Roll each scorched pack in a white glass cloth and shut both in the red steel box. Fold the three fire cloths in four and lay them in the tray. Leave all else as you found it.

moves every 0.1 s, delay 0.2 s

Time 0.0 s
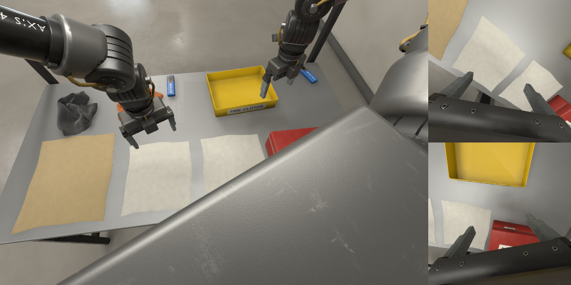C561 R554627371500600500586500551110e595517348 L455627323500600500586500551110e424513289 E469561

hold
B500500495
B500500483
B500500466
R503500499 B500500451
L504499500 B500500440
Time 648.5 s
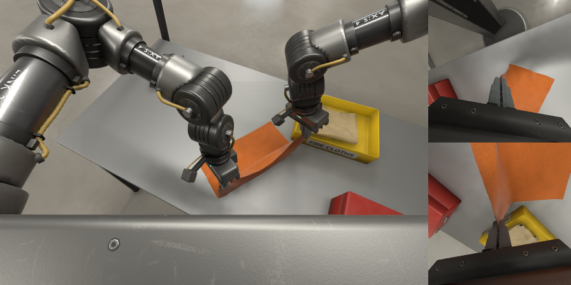C561 R575636329537592488451530582002e592531325 L506636287515595474451530582002e444549331 E500561

hold
hold
hold
hold
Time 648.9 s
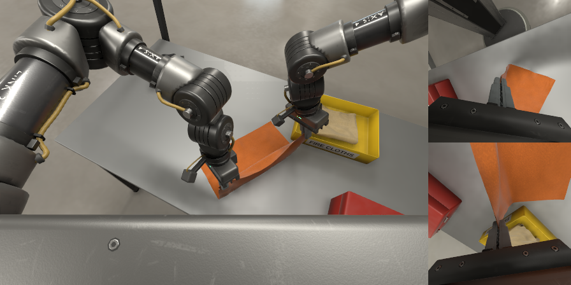C561 R575636329537592488451530582002e592531325 L506636287516595474451530582002e444549331 E500561

R501501501 L500501500499500499500
R501503502499500499500 L501503501
R501506504 L501506502499499499500
R501507506498499499500 L501507504498499499500
R501509507498499499500 L501508505
R500509508498499499500 L501509506498500499500
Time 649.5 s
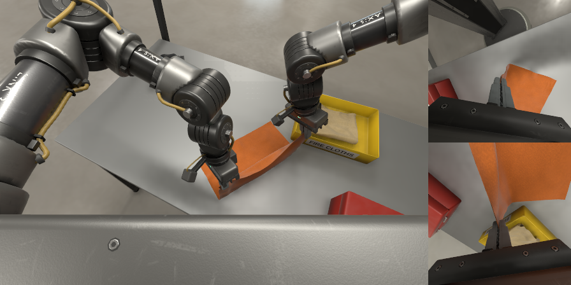C561 R576638330538592487451532581002e591533326 L507638288517595473451532581002e442552331 E500561

R498509510499500499500 L498509508
R495508512 L495508511
R491508513 L492508514
R490508514 L490508515
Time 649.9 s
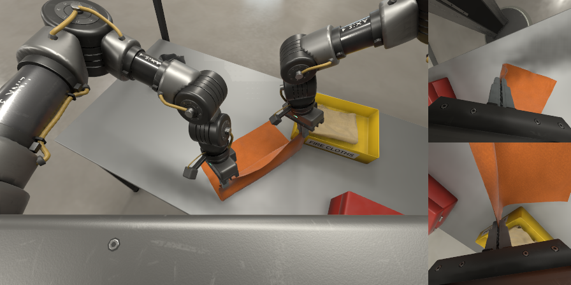C561 R576641333539591485451534580002e588535327 L507641290518594471451534580002e441554331 E500561

R489508514 L489509515
R490509514 L490509514
R491511514 L490511514
R492512514 L491512514
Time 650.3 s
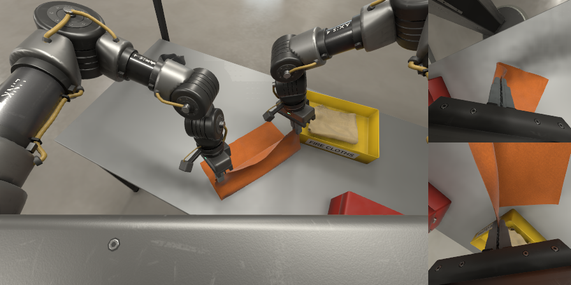C561 R572645339539591485451534580002e582540329 L503645297518594471451534580002e435556331 E500561

R491512514 L491512514
R491513514 L491513514
R491513514 L491513513
R491513513 L492513513
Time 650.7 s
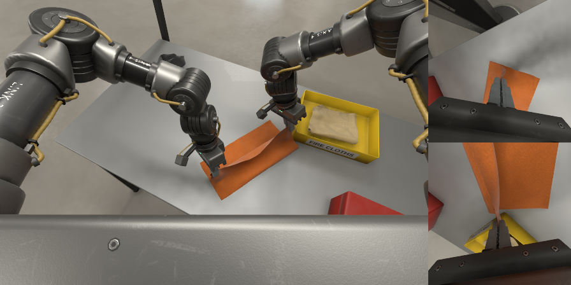C561 R568649344539591485451534580002e576545330 L499649302518594471451534580002e431559331 E500561

R492512513 L493512513
R493512512 L493512512
R493512512 L492512512
R492511511 L492511512
